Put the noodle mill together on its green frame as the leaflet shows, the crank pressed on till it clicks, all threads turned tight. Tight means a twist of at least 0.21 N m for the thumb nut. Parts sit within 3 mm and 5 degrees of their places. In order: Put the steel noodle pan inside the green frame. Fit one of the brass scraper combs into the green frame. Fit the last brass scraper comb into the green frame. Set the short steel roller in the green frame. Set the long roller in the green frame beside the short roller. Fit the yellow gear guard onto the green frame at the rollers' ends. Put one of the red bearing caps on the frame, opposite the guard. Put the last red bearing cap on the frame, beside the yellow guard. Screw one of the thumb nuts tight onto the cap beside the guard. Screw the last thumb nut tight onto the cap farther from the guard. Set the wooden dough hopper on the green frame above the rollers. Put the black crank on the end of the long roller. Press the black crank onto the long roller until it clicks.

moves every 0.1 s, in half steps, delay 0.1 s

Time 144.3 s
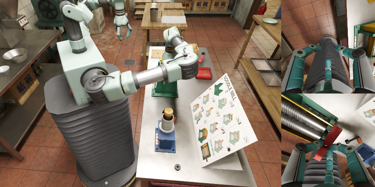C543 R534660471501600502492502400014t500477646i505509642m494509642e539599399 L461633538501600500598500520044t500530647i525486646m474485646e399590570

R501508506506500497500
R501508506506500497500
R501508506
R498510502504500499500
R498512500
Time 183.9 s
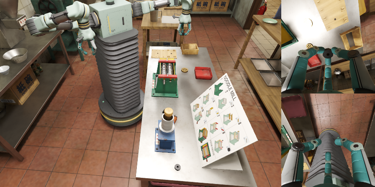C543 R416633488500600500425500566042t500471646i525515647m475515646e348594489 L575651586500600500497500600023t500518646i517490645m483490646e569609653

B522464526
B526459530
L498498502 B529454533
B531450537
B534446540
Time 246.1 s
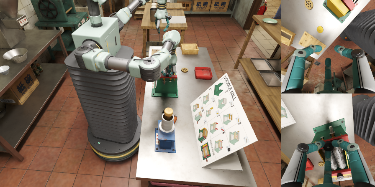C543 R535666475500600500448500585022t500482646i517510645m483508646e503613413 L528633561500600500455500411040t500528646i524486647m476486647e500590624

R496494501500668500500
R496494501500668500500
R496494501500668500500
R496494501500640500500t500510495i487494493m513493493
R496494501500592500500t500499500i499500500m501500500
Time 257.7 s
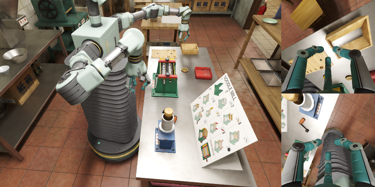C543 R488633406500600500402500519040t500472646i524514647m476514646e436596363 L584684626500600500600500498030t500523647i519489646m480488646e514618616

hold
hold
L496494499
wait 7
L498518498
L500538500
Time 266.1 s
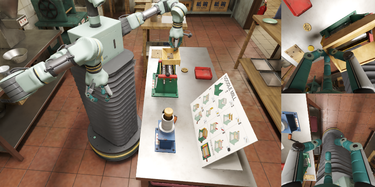C543 R450633391501600500415500552040t500472646i524514647m476514646e386596369 L549647518500600500492500400000t500509646i504494644m495494645e541598587

hold
hold
L496498499
L487512492
L477526483
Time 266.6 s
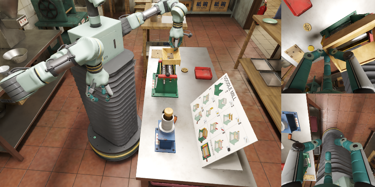C543 R450633391500600500414500552040t500472646i524514647m476514646e387596369 L550647518500600500493500400000t500509646i504494644m495494645e541598588

L473534480
L473530480
L480520485
hold
hold
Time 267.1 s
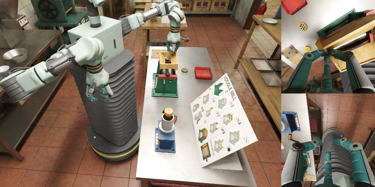C543 R450633391500600500415500552040t500472646i524514647m476514646e387596369 L545652515500600500492500400000t500509646i504494644m495494645e542600585

hold
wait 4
L502510500498504502500
L504524497497504505500
L504538497497504505500
L500542500
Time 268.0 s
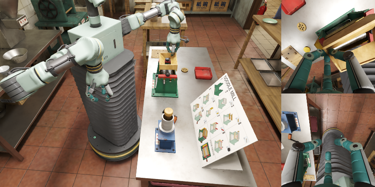C543 R450633391500600500415500552040t500472646i524514647m476514646e387596369 L545654514500600499491499400000t500509646i504494644m495494645e543601585

L498542500
L496536503
L498532500
L498528502
L498520500
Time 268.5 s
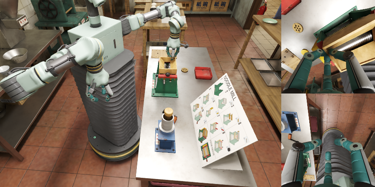C543 R450633391500600500415500552040t500472646i524514647m476514646e387596369 L546662514498600499490498400000t500509646i504494644m495494645e543605585

hold
hold
hold
hold
hold
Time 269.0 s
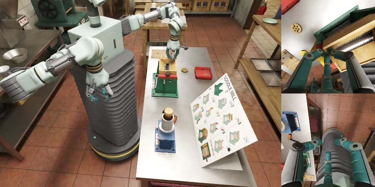C543 R450633391500600500415500552040t500472646i524514647m476514646e387596369 L546665514498600499491498400000t500509646i504494644m495494645e544606585

hold
Lt500473482i472519473m529519472
Lt500491496i490507494m510507494
Lt500501500i501500500m499500500
Lt500502500i502499500m498499500
L498498502t500503499i502499499m498499499
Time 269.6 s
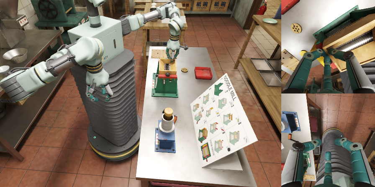C543 R450633391500600500415500552040t500472646i524514647m476514646e387596369 L546665514498600498490498400002t500510647i505493645m494493646e544606585

Lt500503499i503498500m497498500
Lt500504500i505499501m495499501
Li506499501m495499501
Li505500501m494500501
Lm494500501
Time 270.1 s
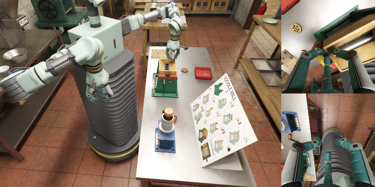C543 R450633391500600500415500552040t500472646i524514647m476514646e387596369 L546665514498600498490498400013t500516646i511491645m490492645e544606585

Li502500501m493500502
Lm493499502
Lm492499503
L496496501
L496494501m491499503
L496492501m491498503
L496492503m491498503
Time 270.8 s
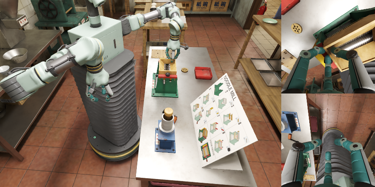C543 R450633391500600500415500552040t500472646i524514647m476514646e387596369 L546665514498600498490498400017t500517647i514491647m487493646e544606585

L496492503
L496490503
Lm492497502
hold
Lm496497502
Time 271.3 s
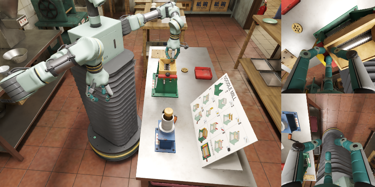C543 R450633391500600500415500552040t500472646i524514647m476514646e387596369 L546663514498600498490498400019t500517647i514491647m483492647e544606585

hold
Lm498498501
Lt500501500i501500500m498497501
L498482500t500502500i502499500m497497501
L498456498500502500500m498497501
L496430476m498497500
L494416444502504500500i501500500m502500499
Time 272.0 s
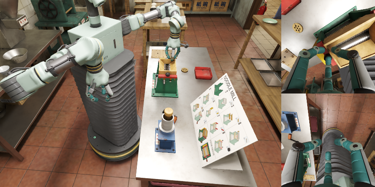C543 R450633391500600500415500552040t500472646i524514647m476514646e387596369 L546660514498600498490498401024t500518647i516490647m480489648e543605585

L490426404504508497500m503502499
L487450374506512497500m503502499
L485480357506516497500
L484504351506518497500
L484522351503518495500
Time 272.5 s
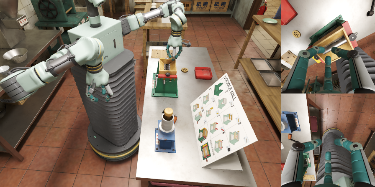C543 R450633391500600500414500552040t500472646i524514647m476514646e387596369 L544650494499600502484501401022t500519647i517490647m483490647e548596566

L482532353503520495500
L482544355503520495500
L483552357506520497500
L485560361506520497500
L486566363506520497500
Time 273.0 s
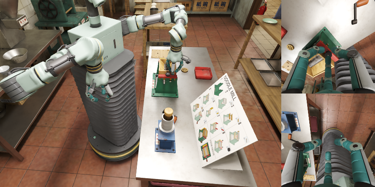C543 R450633391500600500415500552040t500472646i524514647m476514646e387596369 L541656467502600505472505404022t500519647i517491647m483490647e550596535

L486572367505520495500
L487578371505520495500
L486584379506520497500
L487592387506520497500
L489596402504518497500
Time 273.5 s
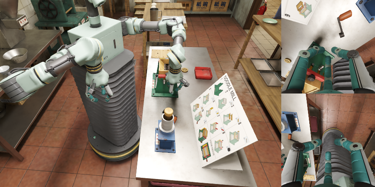C543 R450633390500600500415500552040t500472646i524514647m476514646e387596369 L539672439504599510458511410022t500519647i517491647m483490647e543603505

L492594422504516497500
L494582448502512498500
L496566470502510498500
L498544488
L498524498
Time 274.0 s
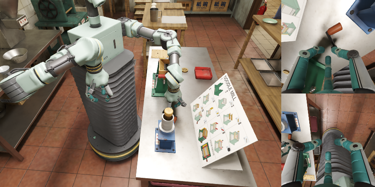C543 R450633390500600500415500552040t500472646i524514647m476514646e387596369 L538688426506599512451514414022t500519647i517491647m483490647e533615488

hold
L498502502
hold
hold
hold
hold
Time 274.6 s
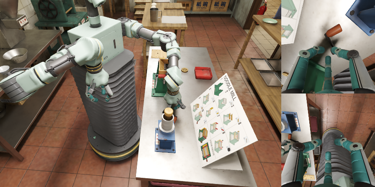C543 R450633391500600500415500552040t500472646i524514647m476514646e387596369 L538692425507599512450514415022t500519647i517491647m483490647e532618487

hold
hold
hold
L499496506
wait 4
L501518504500498500500
L501538504
L501556504
